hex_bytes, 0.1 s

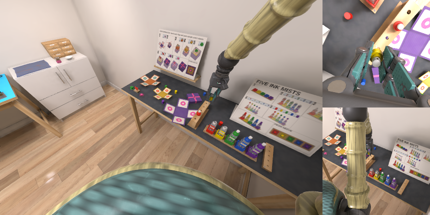R 311 438 506, 0 100 1, -95 0 30, 23. Camera 623, 0 73 69, 100 0 0

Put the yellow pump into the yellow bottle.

8AE7BF7EA7FE80A580FF8
